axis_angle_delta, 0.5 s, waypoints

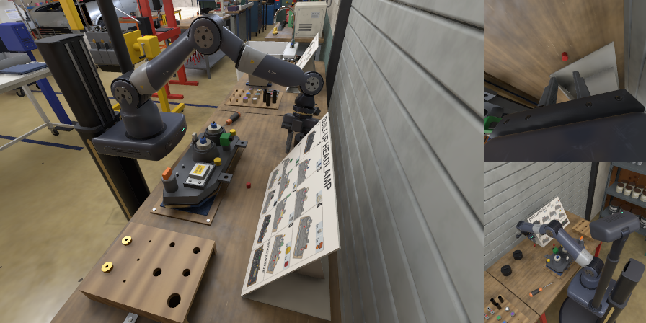R 666 -49 951, -10 -32 -94, 96 -28 -1, 33. Base. Camera 649 -701 1417, -20 76 -63, 97 23 -3

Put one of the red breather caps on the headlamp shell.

position: 0.5 -0.3 -6.5; rotation: -0.62 -0.19 -0.76 0.7
base: 0.0 0.0 0.0
